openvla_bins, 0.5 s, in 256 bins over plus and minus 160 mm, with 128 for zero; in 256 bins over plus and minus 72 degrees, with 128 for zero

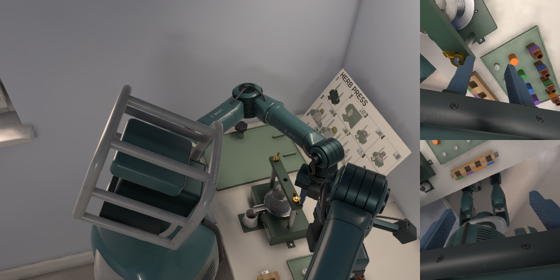R 194 210 680, 1 69 72, 6 72 -69, 110. L 283 175 1123, 1 69 72, 86 36 -36, 46. Base. Camera 1151, -1 -69 -73

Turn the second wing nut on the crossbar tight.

128 128 128 128 128 128 255 104 125 133 128 128 128 106 128 128 128
